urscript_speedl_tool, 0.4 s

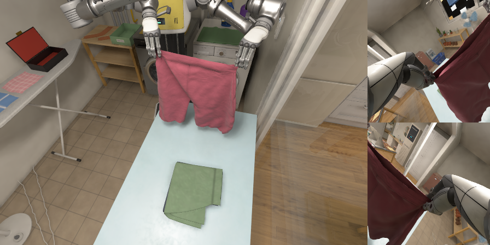R -138 448 738, 3 95 -31, 7 -31 -95, 0, tips 17 42 135, 26 55 136, 4 52 136, -12 51 131. L 217 447 638, -19 95 -25, 58 31 75, 0, tips 18 -49 134, 27 -58 137, 5 -48 132, -11 -51 131. Base. Camera 986, -3 80 61, 100 4 0

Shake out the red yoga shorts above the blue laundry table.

speedl(in_tool([-0.022, 0.074, -0.095, 0.01, -0.07, 0.19]), a=5) # right
rq_move(255) # right
set_thumb([0.000, 0.000, 0.000]) # right
set_index([0.000, 0.000, 0.000]) # right
set_middle([0.000, 0.000, 0.000]) # right
set_ring([0.000, 0.000, 0.000]) # right
speedl(in_tool([-0.026, -0.071, -0.095, 0.00, 0.00, 0.00]), a=5) # left
rq_move(255) # left
set_thumb([0.000, 0.000, 0.000]) # left
set_index([0.000, 0.000, 0.000]) # left
set_middle([0.000, 0.000, 0.000]) # left
set_ring([0.000, 0.000, 0.000]) # left
set_base([0.000, 0.000, -0.002])
